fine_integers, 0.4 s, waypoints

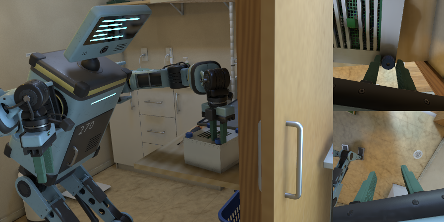R 290 -473 172, 0 0 -100, 39 -92 0, 50. L 620 6 123, 0 1 -100, 89 -46 -1, 32. Base. Camera 939 -1121 542, -40 88 -26, 92 39 -7
29003,-47287,17208,-30775,-6254,-12,5040,61953,611,12261,-26796,-16245,-28,3184,0,0,0

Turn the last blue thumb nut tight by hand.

28983,-47280,17183,-30775,-6254,-5,5040,61876,571,12191,-16583,-26597,-69,3184,-3,0,0
